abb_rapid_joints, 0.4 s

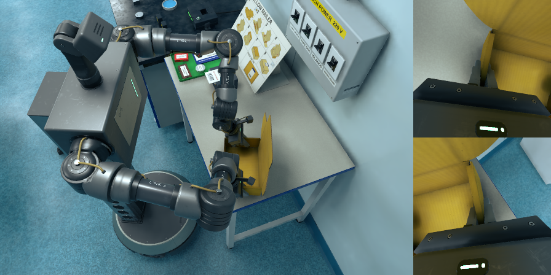R joints 87 14 -122 103 -56 -37 -5, 537 -123 908, 46 0 -89, 2 -100 1, 9. L joints 88 8 -124 104 -60 -39 6, 535 102 920, 50 1 -86, 3 -100 0, 9. Torso joints 848. Base. Camera 484 -594 2121, -9 51 -86, 99 9 -5
T_ROB_R: MoveAbsJ [86.5,13.6,-122.5,103.1,-56.4,-37.4,-4.6], vmax, fine, tool0;
T_ROB_R: g_MoveTo 9.4;
T_ROB_L: MoveAbsJ [88.5,8.0,-124.2,103.9,-59.9,-39.2,6.4], vmax, fine, tool0;
T_ROB_L: g_MoveTo 8.7;
Set_torso [848.4];
Set_base [0.0,0.0,0.0];

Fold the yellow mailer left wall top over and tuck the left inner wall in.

T_ROB_R: MoveAbsJ [84.5,13.4,-123.9,102.0,-53.8,-41.8,-5.8], vmax, fine, tool0;
T_ROB_R: g_MoveTo 8.4;
T_ROB_L: MoveAbsJ [87.0,7.5,-126.0,101.1,-56.1,-39.1,3.7], vmax, fine, tool0;
T_ROB_L: g_MoveTo 8.3;
